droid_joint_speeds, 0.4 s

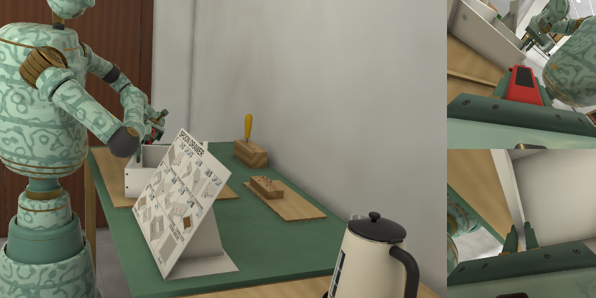R joints 57 21 -76 123 109 -139 -118, 321 -53 97, 3 -3 -100, 99 -13 3, 14. L joints 54 64 -91 84 -34 86 -130, 357 230 101, -14 -99 -8, -90 9 44, 42. Torso joints 342. Base. Camera 388 -1740 644, 14 95 -28, 99 -12 7

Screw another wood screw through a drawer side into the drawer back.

[0.00, 0.00, 0.00, 0.00, 0.00, 0.00, -0.01, 0.99, 0.00, 0.00, 0.00, 0.00, 0.00, 0.01, -0.01, 0.71, 0.000, 0.000, 0.000, 0.000]
